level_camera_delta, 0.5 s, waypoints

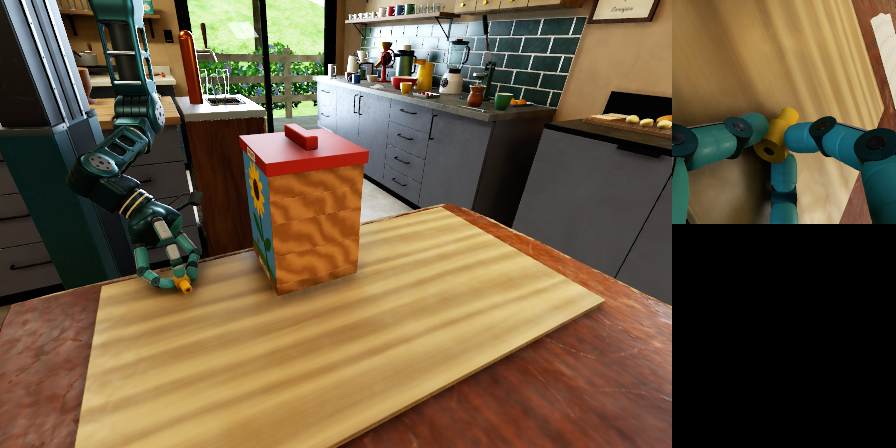R -268 365 466, 57 48 -66, -50 -44 -75, 16, tips 0 -21 152, 8 5 147, -16 10 151. Base. Camera 400, 1 48 88, 100 -3 0

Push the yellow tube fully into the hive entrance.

R501494501500495502486t500508497i501500501m510494496 B500500500
